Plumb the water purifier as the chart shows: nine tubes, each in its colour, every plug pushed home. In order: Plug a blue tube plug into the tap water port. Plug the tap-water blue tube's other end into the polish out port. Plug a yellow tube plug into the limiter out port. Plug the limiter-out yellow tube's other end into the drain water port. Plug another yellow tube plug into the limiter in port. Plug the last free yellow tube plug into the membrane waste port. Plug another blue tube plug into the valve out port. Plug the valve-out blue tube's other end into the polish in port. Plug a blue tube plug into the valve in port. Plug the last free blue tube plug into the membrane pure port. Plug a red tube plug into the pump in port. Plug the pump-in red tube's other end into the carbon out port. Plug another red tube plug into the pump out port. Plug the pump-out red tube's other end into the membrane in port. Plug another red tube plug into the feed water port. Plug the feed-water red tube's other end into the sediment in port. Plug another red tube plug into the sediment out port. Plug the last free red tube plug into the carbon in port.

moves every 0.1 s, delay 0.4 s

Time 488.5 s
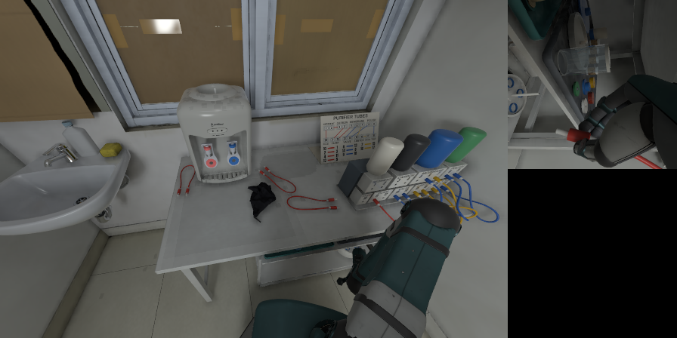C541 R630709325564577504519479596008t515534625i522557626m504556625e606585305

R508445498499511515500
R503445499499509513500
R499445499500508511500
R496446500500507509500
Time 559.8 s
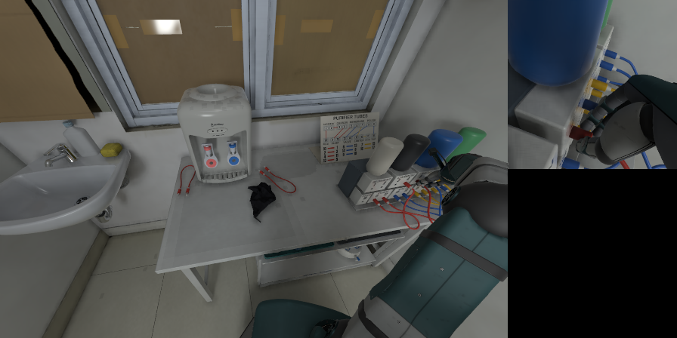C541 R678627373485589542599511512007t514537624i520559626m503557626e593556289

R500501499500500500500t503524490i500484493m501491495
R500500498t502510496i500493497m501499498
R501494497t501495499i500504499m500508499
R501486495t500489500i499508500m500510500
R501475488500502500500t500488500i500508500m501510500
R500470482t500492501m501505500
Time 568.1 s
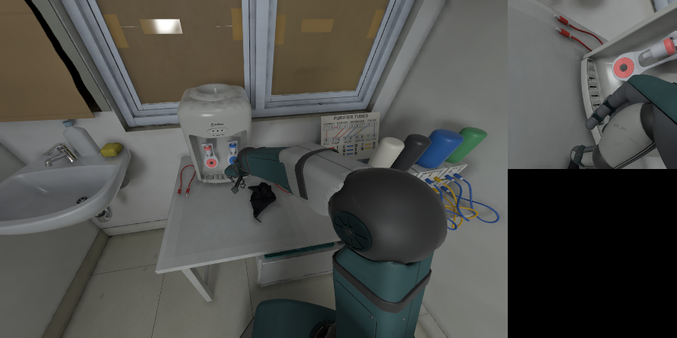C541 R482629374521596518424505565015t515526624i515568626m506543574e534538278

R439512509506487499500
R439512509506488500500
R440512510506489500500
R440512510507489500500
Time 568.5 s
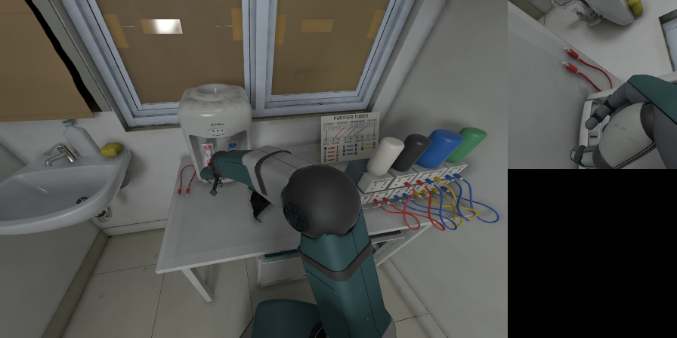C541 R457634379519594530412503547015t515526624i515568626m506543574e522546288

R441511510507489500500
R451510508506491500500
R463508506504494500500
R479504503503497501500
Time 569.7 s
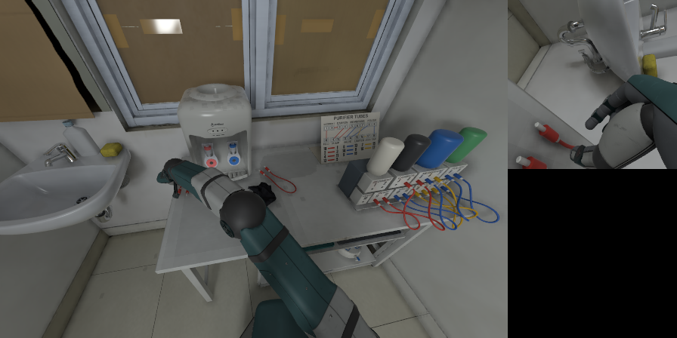C541 R409643389509587549402500518015t515526624i515568626m506543574e496575301

R500520501
R501523500
R501521500
R500518500
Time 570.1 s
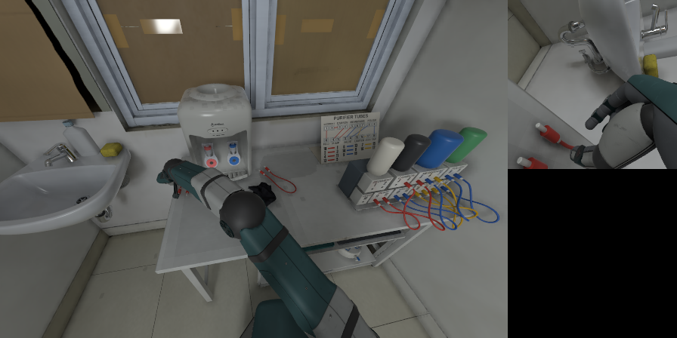C541 R409644389509587549402500518015t515526624i515568626m506543574e495576302

R500514500
R500510499
R500504499
R500504500
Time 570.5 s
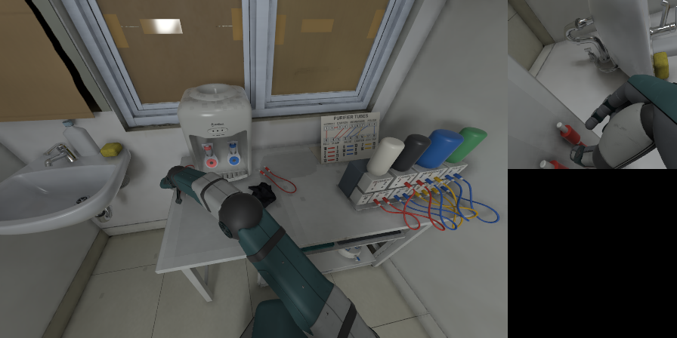C541 R409653389509587549402500518015t515526624i515568626m506543574e494579303

Rt500506500i500495500
hold
Rt501506500i501494500
Rt501505500i501493500
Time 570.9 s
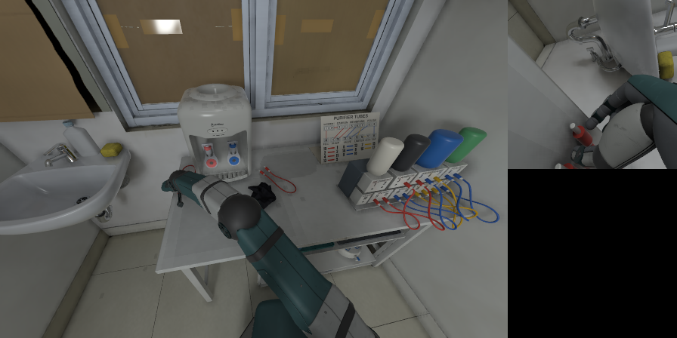C541 R409656389509586549402500518015t515526624i515567625m506543574e494580303

Rt501504500i501493500
Rt500504500i501491499
Rt500504500i501490499
Rt501505498i502490497
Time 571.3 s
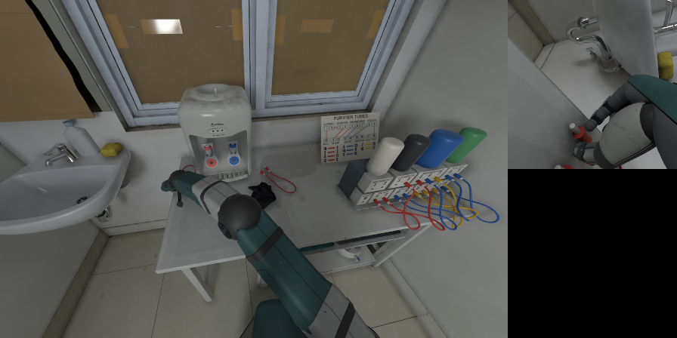C541 R409656389508586550402499518008t514531624i515565626m506543574e494580303

Rt502516494i504479492m500500498
Rt503527488i506469485m500500497
Rt503530486i506468484m500500497
Rm500500497
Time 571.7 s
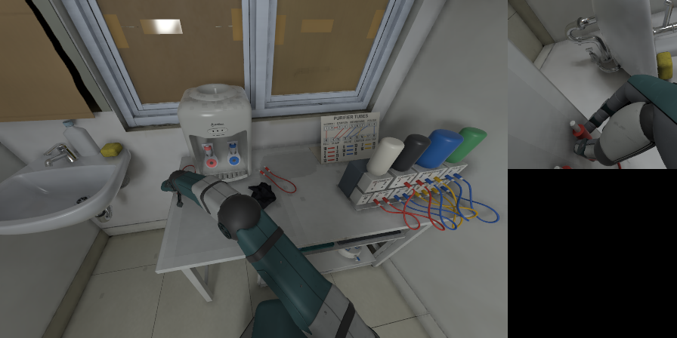C541 R408656389508586550402499518003t515534625i515562627m506543574e494580303

Rm500500497
Rm500500497
Rm500500497
R502504498
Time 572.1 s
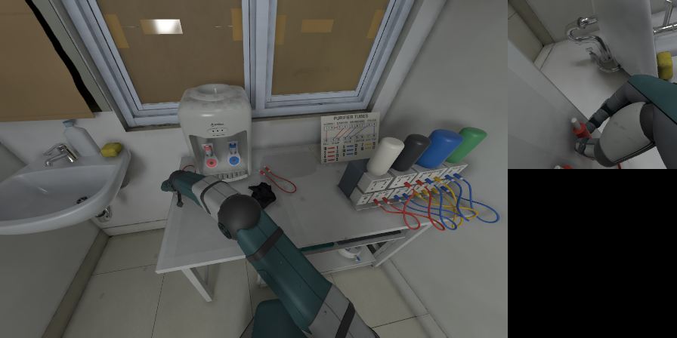C541 R408656389508586550402499518000t515536624i516559626m506544571e494580303

R505500490499499498500i506468484m500500497
R509496479499497497500
R512490468500496497500t504528487m500500497
R514484460500495497500t503526489i505471486m500500497
R516485456499493495500t504528487i506468484m500501498
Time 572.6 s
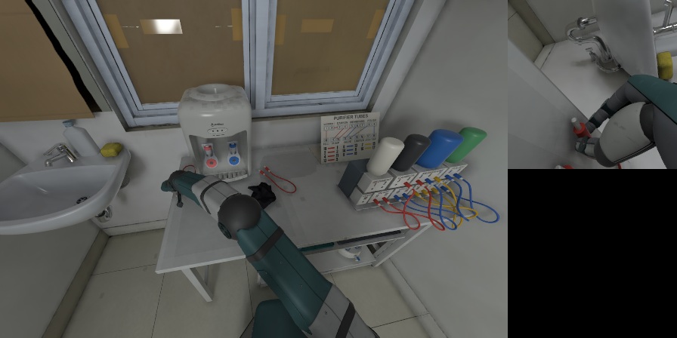C541 R409656388508586550402499518000t515536624i516560626m506544567e494580303

R518488456499492493500
R520491456500491493500
R521493456500490492500
R522496456500490491500
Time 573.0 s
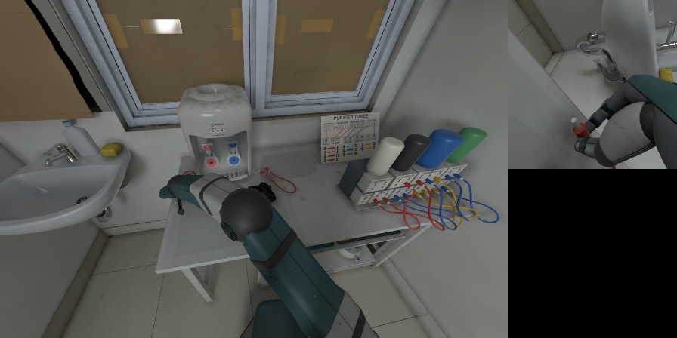C541 R414652374509586550401504511000t515536624i516560626m506544563e498567296

R523497456500489491500
R525498458500489491500
R527499459500488490500
R530501461501487490500
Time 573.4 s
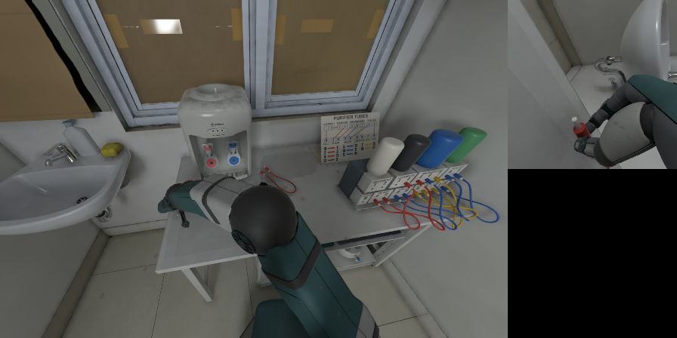C541 R423648355511585552401514497001t516536624i516559626m506545563e504554286

R532503462501487490500
R534504463501487490500
R534504464501486490500
R535504465501485490500
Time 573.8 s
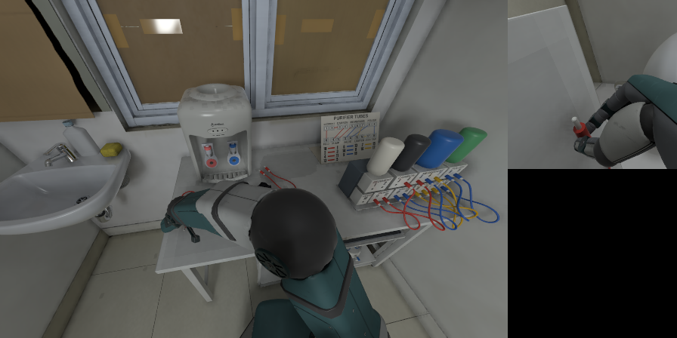C541 R434648337512582556406527481001t516536624i516559626m506545563e512545276

R535505466501485490500
R535506467501486490500
R533506469500487491500
R528508473500489493500
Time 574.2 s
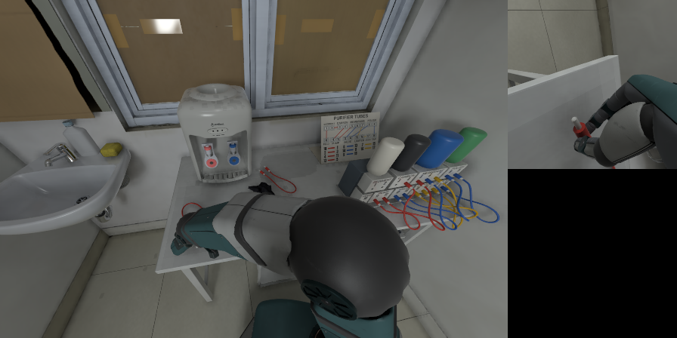C541 R449649322512579560416540463001t516536624i516559626m506545563e521539268

R522510478500492496500
R515511484500496498500t502526488i506471486
R510509489500498499500t502527487i506470485
R505505494t501521492i505476490m500500499
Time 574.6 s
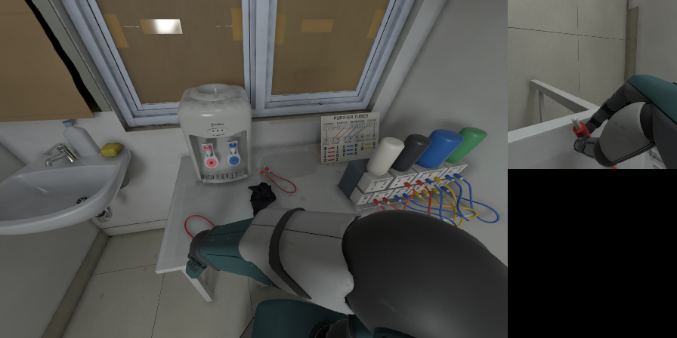C541 R463652308509577564431551448001t516536624i516559626m506545563e530535261

Rt500513496i503483494m500501499
Ri503484494
hold
Rt500514495
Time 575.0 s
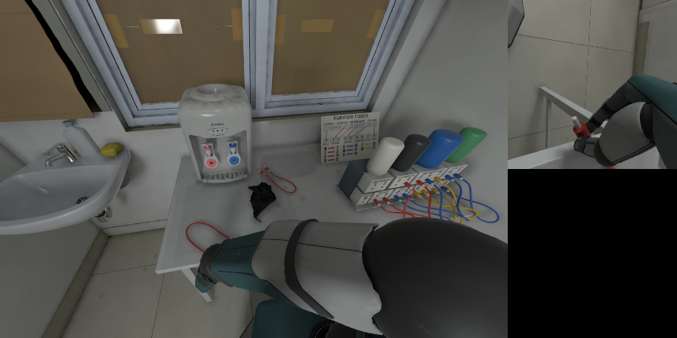C541 R469656302507576564436553444001t516536624i516559626m506545563e533534259

hold
hold
hold
hold
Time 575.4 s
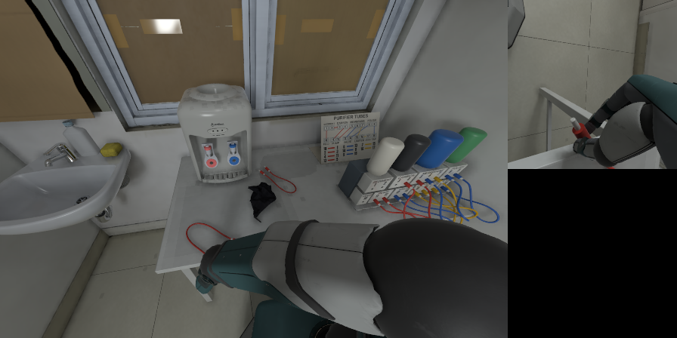C541 R469656302507576564436553444003t516535624i516559626m506546562e533534259

Rt500513496i502486496
Rt500506498i501494498
Rt500499500i500501500
Rt500497500i500502500
Rt500496500i500504500
Rt500491500i500509499m500498503
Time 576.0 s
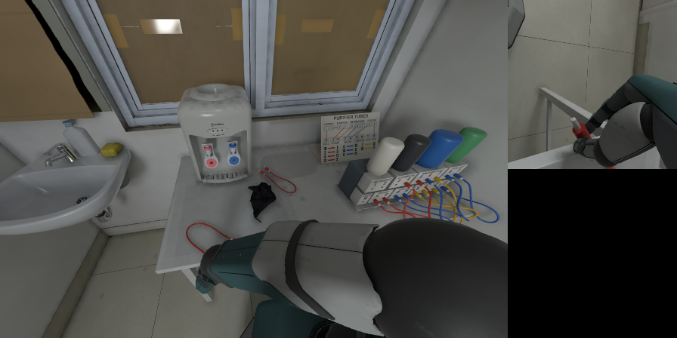C541 R469656302507576564436553444003t516535624i516559626m506546562e533534259

Rt499493500i499507499m500497505
Rm500499505
Rm500499507
R498494498500499500500m500500505
